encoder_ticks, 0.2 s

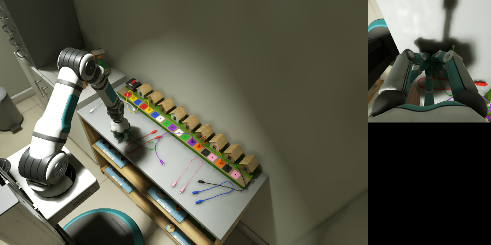R joints -25 50 112 0 18 85, 479 194 15, 0 0 -100, 50 -87 0, 20, tips 0 -18 146, 16 -3 145, 11 12 145, -13 15 146, -8 -3 142. Torso joints 774. Base. Camera 17 -603 1203, 51 39 -77, 66 -75 6
1766,2617,3319,2045,2254,3017,20,0,-18,146,16,-3,145,11,12,145,-13,15,146,-8,-3,142,774,0,0,2048

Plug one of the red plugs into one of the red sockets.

1769,2614,3323,2045,2254,3031,5,0,-6,140,3,-1,138,2,3,138,-1,2,137,-3,-1,139,774,0,0,2048
